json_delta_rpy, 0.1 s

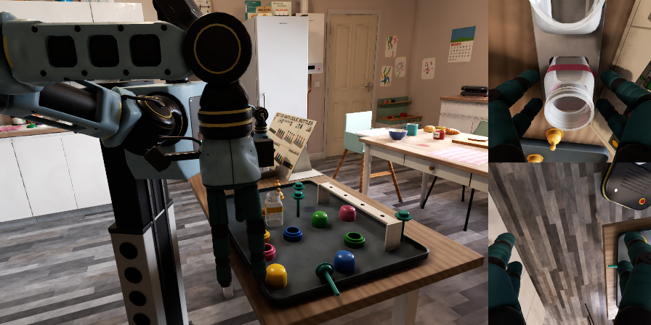R 291 -448 294, 0 0 -100, -34 94 -1, 112, tips 19 -66 131, 19 66 131, -19 66 131, -19 -66 131. L 189 597 84, 0 0 -100, 77 63 0, 65, tips 18 41 131, 19 -40 131, -19 -40 131, -19 40 131. Base. Camera 374 -766 492, -19 94 -29, 98 18 -5

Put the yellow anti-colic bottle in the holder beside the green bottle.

{"left": {"position": {"x": 5.5, "y": -11.3, "z": 16.8}, "rotation": {"roll": 0.0, "pitch": 0.0, "yaw": -1.5}}}
